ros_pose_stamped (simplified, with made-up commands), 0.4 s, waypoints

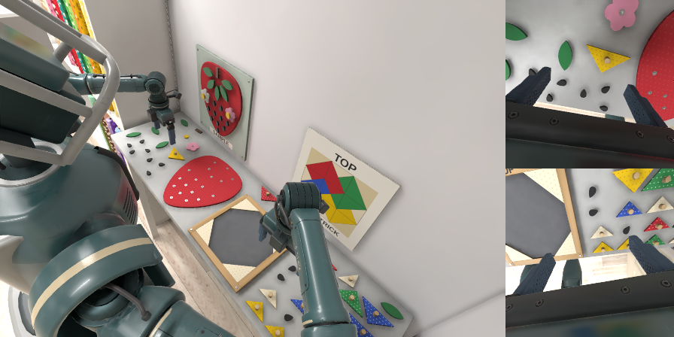R 369 -288 169, 1 0 -100, 8 -100 0, 110. L 401 366 102, 0 0 -100, 1 -100 0, 109. Base. Camera 79 -434 742, 52 49 -70, 75 -66 9
right_pose: {position: {x: 0.3691, y: -0.2878, z: 0.1690}, orientation: {x: -0.999, y: -0.042, z: -0.003, w: 0.002}}
right_gripper: {position: 0.1100}
left_pose: {position: {x: 0.4013, y: 0.3656, z: 0.1018}, orientation: {x: -1.000, y: -0.004, z: 0.001, w: 0.002}}
left_gripper: {position: 0.1093}
base: {forward: 0.0000, left: 0.0000, turn_left: 0.000}

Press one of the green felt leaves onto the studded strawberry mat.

right_pose: {position: {x: 0.3690, y: -0.2880, z: 0.1688}, orientation: {x: -0.999, y: -0.041, z: -0.003, w: 0.002}}
left_pose: {position: {x: 0.4031, y: 0.3874, z: 0.0847}, orientation: {x: -0.994, y: 0.113, z: 0.001, w: 0.002}}
left_gripper: {position: 0.0559}
base: {forward: -0.0001, left: 0.0000, turn_left: 0.000}
